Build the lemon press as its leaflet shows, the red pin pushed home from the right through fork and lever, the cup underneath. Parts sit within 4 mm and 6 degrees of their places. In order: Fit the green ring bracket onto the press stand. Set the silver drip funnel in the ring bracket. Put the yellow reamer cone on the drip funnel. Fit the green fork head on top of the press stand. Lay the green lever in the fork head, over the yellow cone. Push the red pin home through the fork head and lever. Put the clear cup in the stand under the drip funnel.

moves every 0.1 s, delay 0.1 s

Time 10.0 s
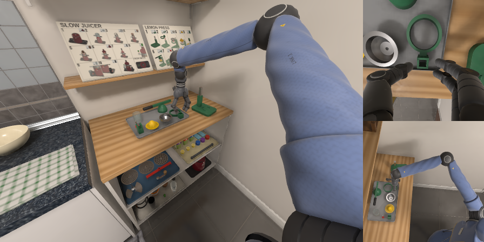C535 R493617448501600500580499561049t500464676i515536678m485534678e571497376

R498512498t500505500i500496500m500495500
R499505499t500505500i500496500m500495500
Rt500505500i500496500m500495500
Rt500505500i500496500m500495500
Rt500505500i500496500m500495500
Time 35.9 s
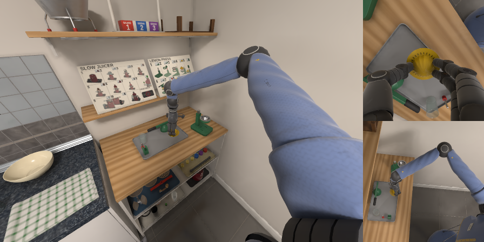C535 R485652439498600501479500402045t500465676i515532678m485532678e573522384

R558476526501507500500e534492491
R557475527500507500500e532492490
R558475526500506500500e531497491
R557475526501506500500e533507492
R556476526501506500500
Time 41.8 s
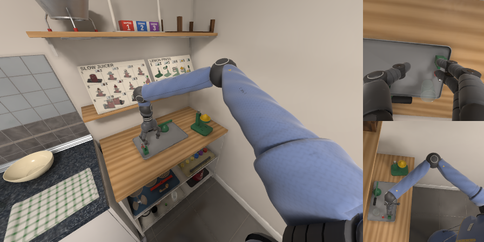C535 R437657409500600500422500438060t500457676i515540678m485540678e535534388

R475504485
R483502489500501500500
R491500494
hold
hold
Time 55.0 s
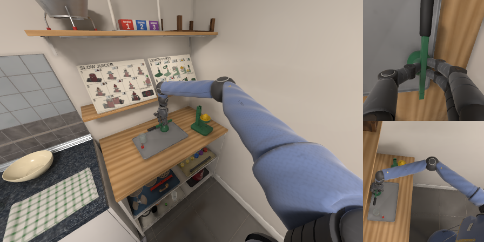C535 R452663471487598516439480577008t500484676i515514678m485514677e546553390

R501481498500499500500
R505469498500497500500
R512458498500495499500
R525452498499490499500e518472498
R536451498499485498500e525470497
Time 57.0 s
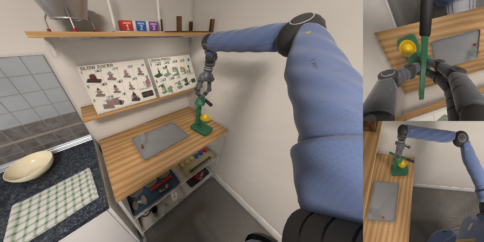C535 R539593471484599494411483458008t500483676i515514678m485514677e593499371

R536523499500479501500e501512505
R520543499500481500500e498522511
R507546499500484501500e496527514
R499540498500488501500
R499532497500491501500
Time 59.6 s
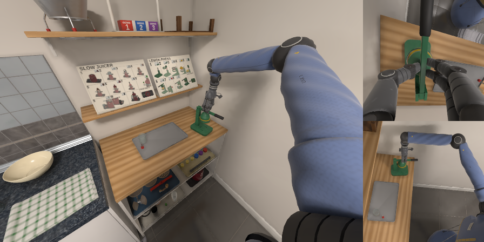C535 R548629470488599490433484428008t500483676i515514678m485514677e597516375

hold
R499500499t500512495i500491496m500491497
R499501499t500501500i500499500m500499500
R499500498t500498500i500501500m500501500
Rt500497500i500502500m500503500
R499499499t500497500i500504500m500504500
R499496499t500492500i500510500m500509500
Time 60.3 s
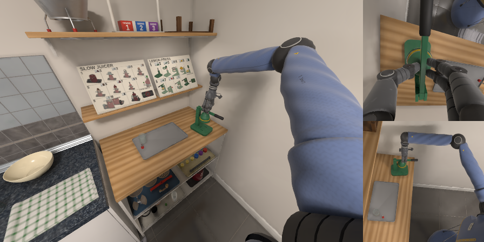C535 R548630470488599490433484428013t500480676i515516678m485516677e597516376

R499489498t500491500i500511500m500510500
R497482496501501500500t500493500
R488476492501504501500
R477475488500508502500
R463488482500516504500e511504497
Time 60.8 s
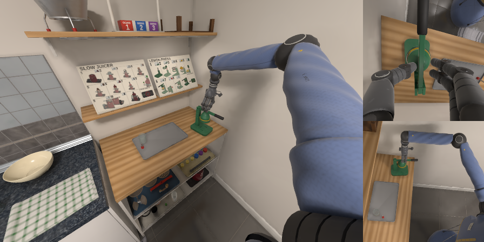C535 R545623469486599492430484430033t500471676i515527678m485526678e599512374

R452504477500523506500e522516496
R448516474500528508500e529528496
R447519474499530510500e528534497
R449521475498530511500e525537498
R450520475497529512500e523538498
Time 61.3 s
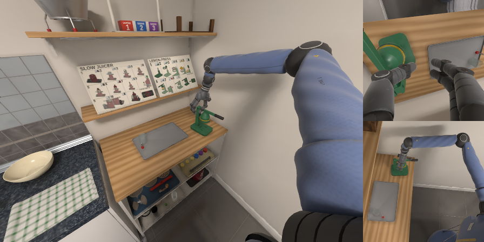C535 R520627458473596500409474467033t500471676i515527678m485527678e612523371

R451519476496529513500e520537498
R452519476495529513500e516537499
R453519477494529514500e514538499
R454519478494528515500e511537499
R455520477493527515500e510537499
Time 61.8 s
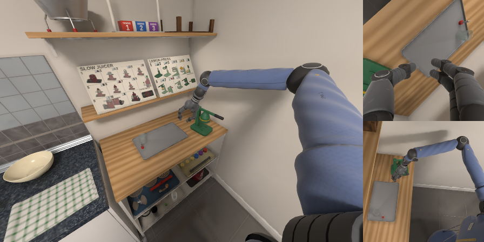C535 R495637447456589511413455518033t500471676i515527678m485527678e619540371

R454519477492527516500e506537500
R454519478490526517500e503536501
R454520478489525517500
R454520477489524518500
R454522476488524518500e495542502
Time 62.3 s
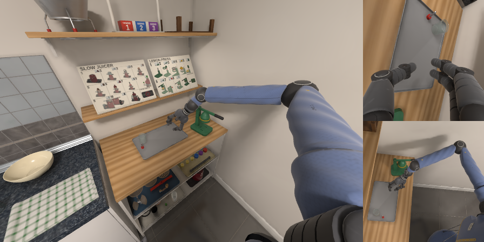C535 R471647436441578521446443562033t500471676i515527678m485527678e619558372

R453521477487523519500e493541502
R450521476487522519500e488544503
R449522475486521519500e483549503
R449523475486519519500e480551502
R451522476487517519500e481550500
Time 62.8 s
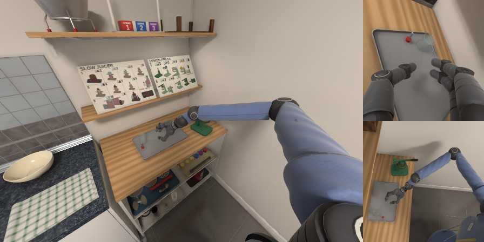C535 R446657425428563529494452588033t500471676i515527678m485527678e611579375

R455520478488515517500e479547499
R462517481490512514500e481541498
R469514484492508511500e483533498
R477511488495505507500e486523499
R483507491
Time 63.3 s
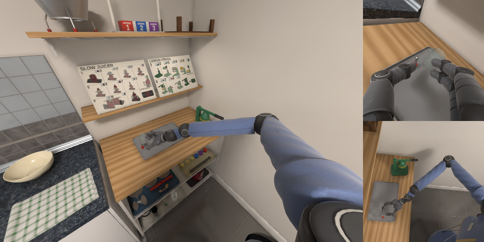C535 R426666416421551534523472593033t500471676i515527678m485527678e601597375

R490503495500501501500
hold
hold
hold
R496507498t500501500i500499500
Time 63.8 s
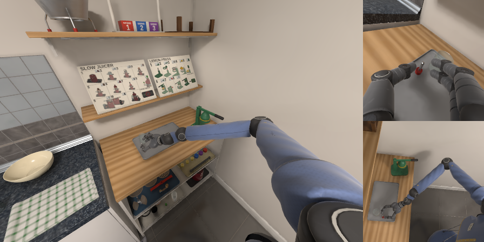C535 R423667414421550535525473593033t500471676i515527678m485527678e599599375

R491515499500499501500t500505499i500496499m500497500
R489519500t500501500i500499500m500500501
R490517501t500505499i500496499m500497500e489511500
R491513500500500500500t500501500i500499500e490507501
R494509501t500503499i500497499m500497499e493505501
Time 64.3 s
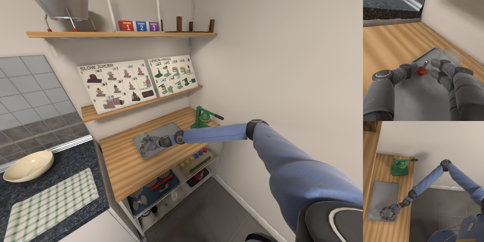C535 R419675415420550534524474594028t500475676i515525678m485525678e594604375

R497503500t500499500i500501500m500501500
R499500499t500503500i500498500m500498500
Rt500506499i500496499m500495499
Rt500508498i500494499m500493499
Rt500502501i500504501m500496501
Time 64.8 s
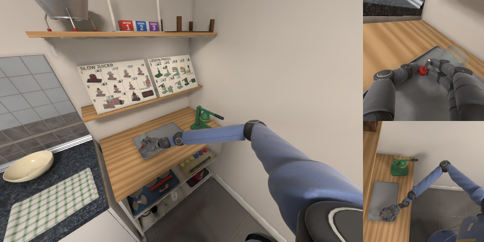C535 R418677415420550534524474594020t500479675i515522677m485521677e593604375

Rm500496501
Rt500501502
Rt500501502m500495500
Rt500502502m500495500
Rt500502501
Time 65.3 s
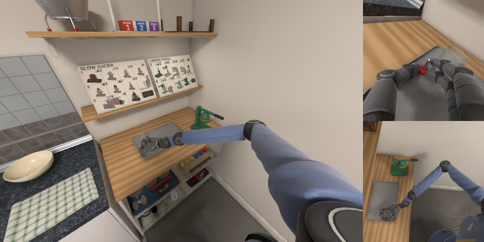C535 R418677415420550534524474594020t500480678i515526678m485518679e593604375

Rt500502499
Rt500500498
hold
hold
hold
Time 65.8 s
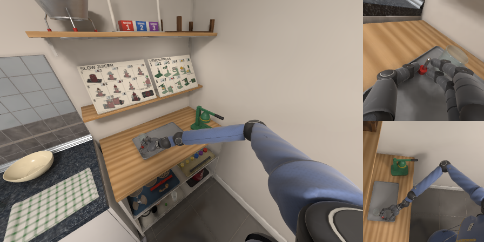C535 R418677415420550534524474594021t500479677i515526678m485517679e593604375

Rt500503499
Rt500504498
R499497499t500505498
R501491500t500505498
R504482502500500499500t500505498
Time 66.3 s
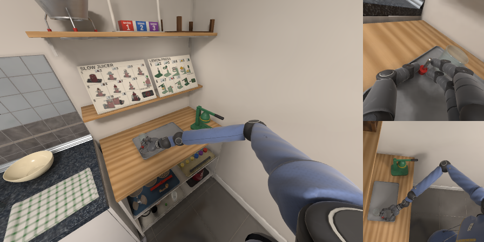C535 R418676415420550534524474594019t500480676i515526678m485517680e594604375

R513474508502499496500e511477504
R524470515504498492500e516467505
R537469524507497488500e521459504
R545469528508497485500e523455503
R551469533508496483500e522452502
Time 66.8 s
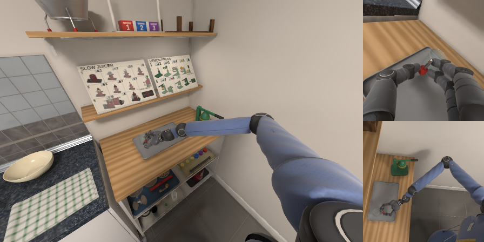C535 R430664423426556536517464592019t500481676i515526678m485518680e603587377

R552470534508495482500e521454500
R552471534509494481500e515453500
R552471533509494480500e511454500
R552471534508494479500e509457500
R552471534508493478500e505459500
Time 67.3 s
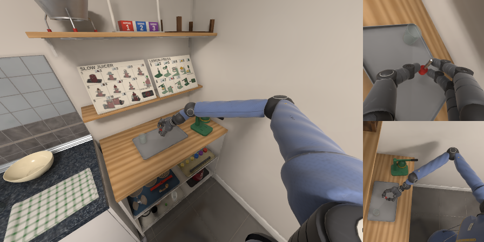C535 R458649441442571540495448585019t500481676i515526678m485518680e611563376

R552470534507492478500e502461500
R552470533507492478500e498463501
R552472533506492477500e495465501
R552471534506492477500e493466501
R552470534505492477500e490467502
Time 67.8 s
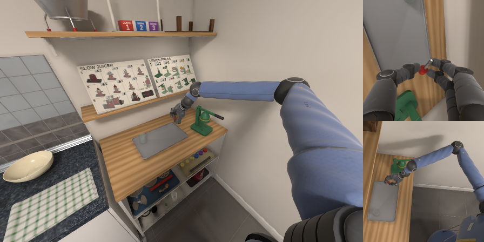C535 R485636459465583543462445575019t500481676i515526678m485518680e612544375

R552471533505492477500e490469501
R552471533504491477500e489471501
R551471533503491477500e486474502
R551471533502492478500e484476503
R552472533502492478500e483477503
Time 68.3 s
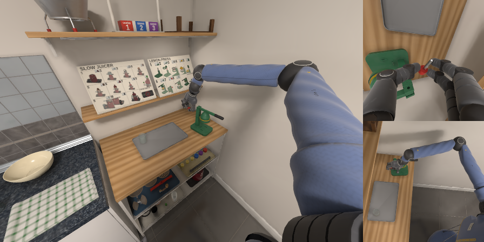C535 R513622477491588546432460562019t500481676i515526678m485518680e608530375

R552472534502492479500e484480503
R551476533501493480500e483485504
R547491529500494482500e484493505
R539509524500494484500e484502507
R525524516500495487500e484510509
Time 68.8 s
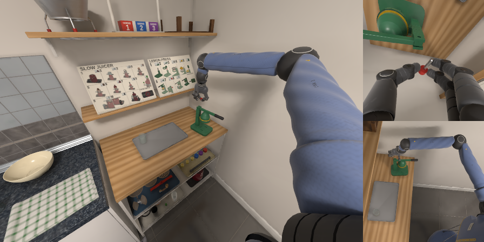C535 R539614494513587548415485551019t500481676i515526678m485518680e602523376

R512530508500497490500e484514510
R503526501501498493500
R500518499
R500508498
hold
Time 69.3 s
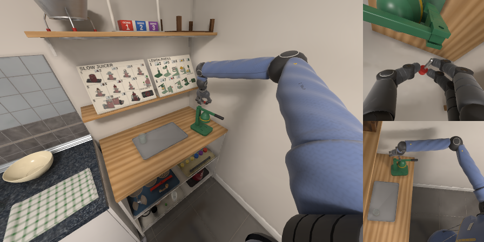C535 R545626498522585549412495547019t500481676i515526678m485518680e599527378

R499498498
hold
hold
hold
Rt500498502i500506501
Rt500496503
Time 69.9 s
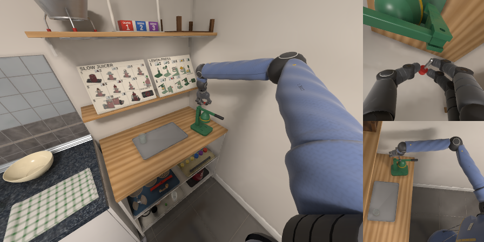C535 R545627498522585549412495547019t500481676i515526678m485518680e599527378

Ri500506500
Ri500506500
Rt500502499i500506500
Rt500503498i500506500
Ri500506500
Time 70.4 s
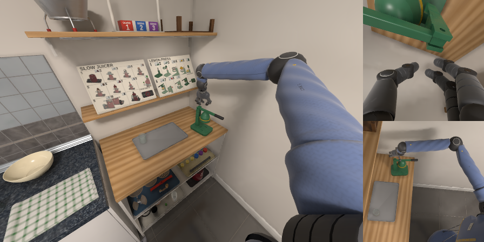C535 R545627498522585549412495547024t500478678i515536679m485514679e599527378

Ri500506500
Ri500506500
Ri500506500
Ri500505499
hold
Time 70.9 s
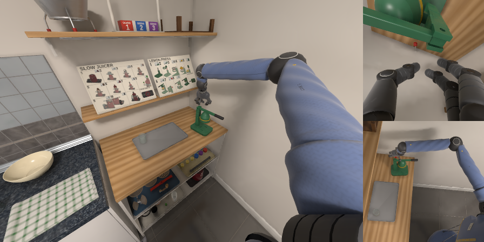C535 R545627498522585549412495547026t500480677i515544679m485514679e599527378

hold
Ri500501500
hold
hold
hold
R500498498 B501500500
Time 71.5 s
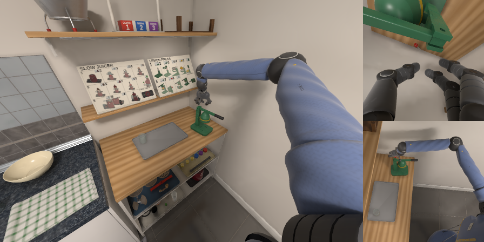C535 R545627498522585549412495547028t500480677i515547678m485514679e599527378

R501498496 B502501500
R502498495 B504502500
R502498493 B506502500
R503498492 B508503500
R505499491 B509503500
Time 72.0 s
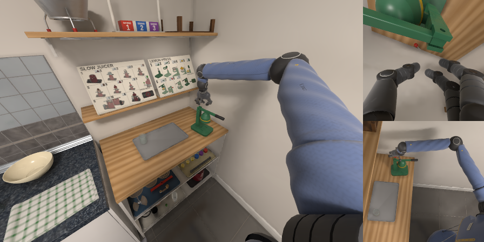C535 R546627496522584549412495547028t500480677i515547678m485514679e601527378

R507499490 B511504500
R507498488 B512504500
R508498487 B513505500
R508498486 B514505500
R509498486e511500495 B515506500
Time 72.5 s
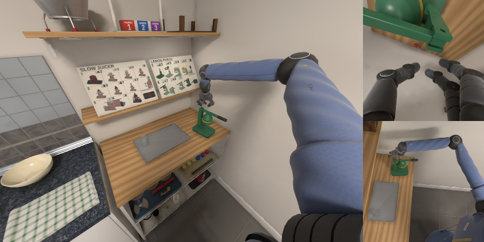C535 R550627490522584549412495547028t500480677i515547678m485514679e608527374

R508498486 B515506500
R509498485 B516506500
R510498485 B516505500
R510499485 B516505500
R509499485 B516506501
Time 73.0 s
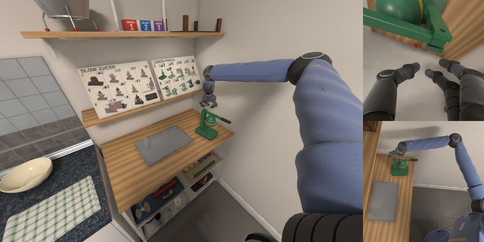C535 R556627483522584549412495547028t500480677i515547678m485514679e616527370

R509498485 B515506500
R507497486 B514505500
R508498487e509501495 B514505500
R508498488e508500495 B513505500
R506498489 B512504500
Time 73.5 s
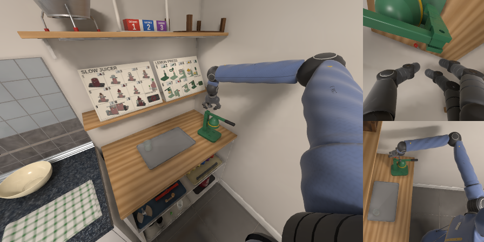C535 R560627477522584549412495547028t500480677i515547678m485514679e622526367

R506498490 B510504500
R505498491 B509503500
R504498492 B507503500
R502498494 B506502500
R502499495 B504501500
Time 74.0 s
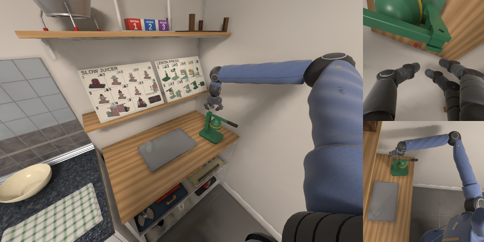C535 R563627473522584549412495547028t500480677i515547678m485514679e626527364

hold
hold
hold
hold
hold
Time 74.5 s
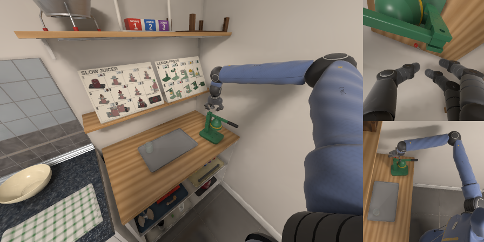C535 R563627473522584549412495547028t500480677i515547678m485514679e626527364

hold
R504504504499501501500t500486500i500486500m500518499
R510510510499502502500t500483500i500489500m500521499
R517519518498503503500m500519500
R522525524496505505500
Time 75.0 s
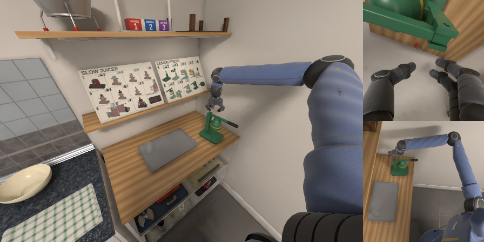C535 R567631478521586547413494550046t500465677i515537678m485532678e626530365

R526534529494507507500e490522511
R528541531494508507500e485525514
R523546526495508507500e482528516
R517547519495507506500e481530515
R510542510496506505500e482529514
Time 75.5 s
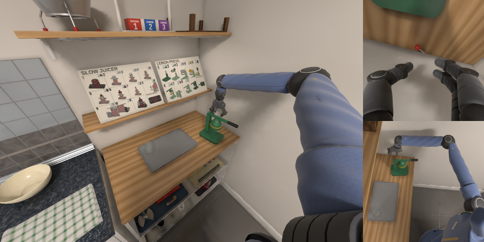C535 R579654491516593533422491562050t500463677i515536678m485535678e618542371

R504536505497504504500e485526511
R501527501e489520508
R500519499500501501500e492514505
R499509498
hold
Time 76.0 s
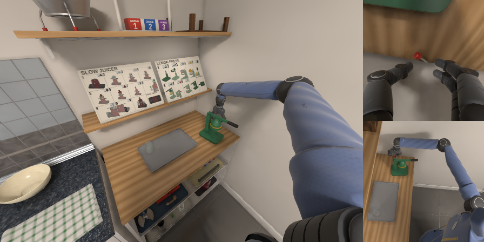C535 R581668493513595530425490565050t500463677i515536678m485535678e614548374

hold
hold
R501506499
R502514500
R502518500
R502516501
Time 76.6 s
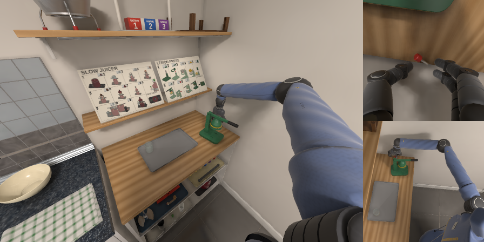C535 R581672493513595530425490565050t500463677i515536678m485535678e614551375

R502513500
R501510500500501500500
R496504500499501500500
R491501499497501500500
R488500500497500500500
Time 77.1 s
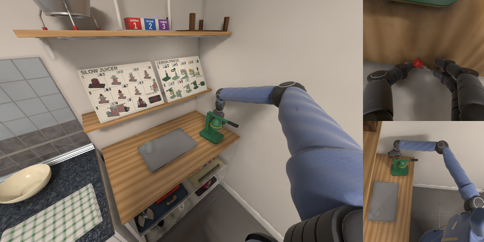C535 R581678494514595528426491566050t500463677i515536678m485535678e610555377

R487499501496500501500
R487499501496501501500
R485499502496501501500
R486499502496501501500
R486499503495501501500
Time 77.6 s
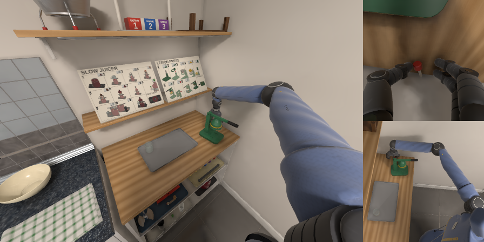C535 R575678495513597521426495567050t500463677i515535678m485535678e600556381

R487499503495501500500
R488500503495501500500
R491500501i500502501
R494499500498500500500
Ri500505502
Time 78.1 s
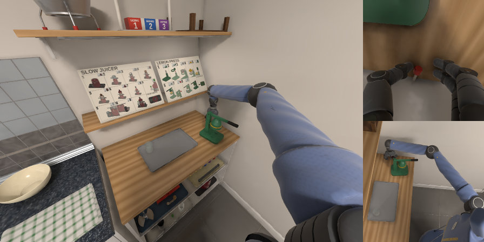C535 R570679497512598513427499569048t500463677i515532677m485535678e589558385

Ri500506502
Ri500506502
Ri500507502
hold
Ri500507502
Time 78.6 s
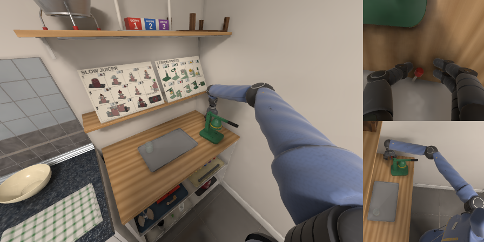C535 R569678497511599513427500568049t500463677i515533678m485535678e588559385

Ri500508502
hold
Ri500508502
Ri500509502
hold
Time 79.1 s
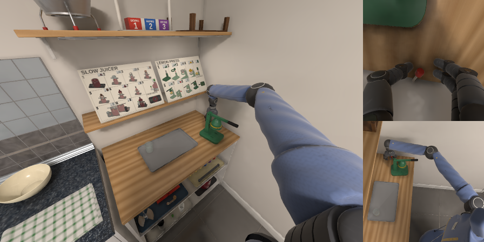C535 R569678497511599513427500568049t500463677i515534678m485535678e588559385

hold
Ri500509502
hold
hold
hold
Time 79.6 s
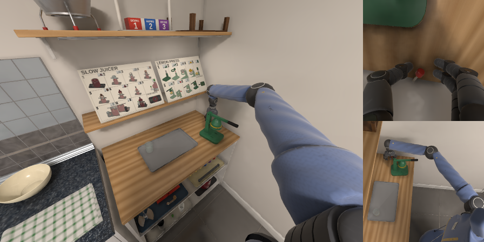C535 R569678497511599513427499568050t500463677i515535678m485535678e588559385

hold
hold
hold
hold
hold
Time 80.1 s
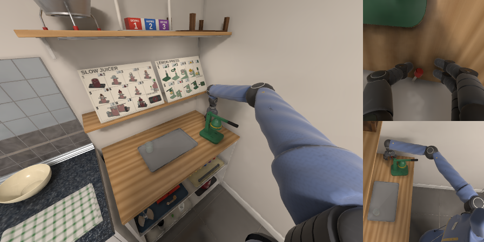C535 R569678497511599513427499568050t500463677i515535678m485535678e588559385

Ri500509501
hold
Ri500508501
hold
Ri500506501
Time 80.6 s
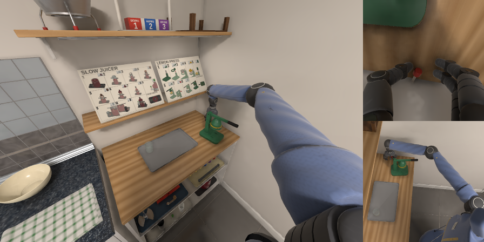C535 R569678497511599513427499568051t500463677i515537678m485535678e588559385

hold
Ri500505501
hold
hold
Ri500504502
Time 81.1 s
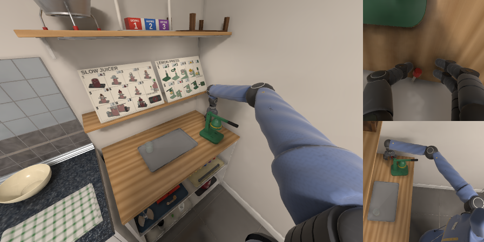C535 R569678497511599513427499568051t500463677i515537678m485535678e588559385

hold
hold
Ri500504501
Ri500503501
hold
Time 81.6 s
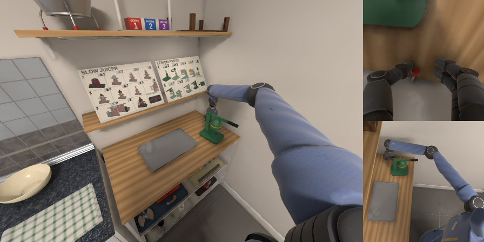C535 R569678497511599513427499568050t500463677i515537678m485535678e588559385

hold
Ri500503501
hold
Ri500502501
hold
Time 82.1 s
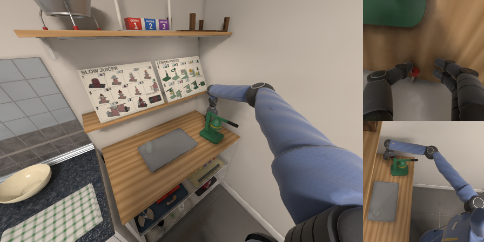C535 R569678497511599513427499568050t500463677i515537678m485535678e588559385

hold
hold
Ri500502500
hold
R501501498t500503500i500497500m500496500
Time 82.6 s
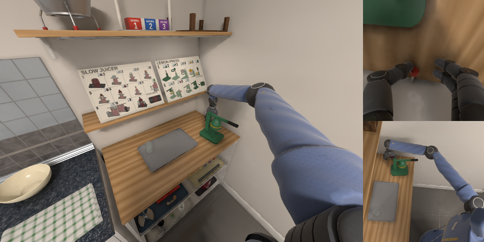C535 R569678497511599513427499568050t500463677i515536678m485535678e588559385

R506500496499505500500t500505500i500496500m500494500
R512500493498511501500t500505500i500495500e489508504
R518501495497514502500t500505500i500495500m500494500
R518501499497513502500t500505500i500495500m500494500
R514501501498510501500t500505500i500496500m500494500
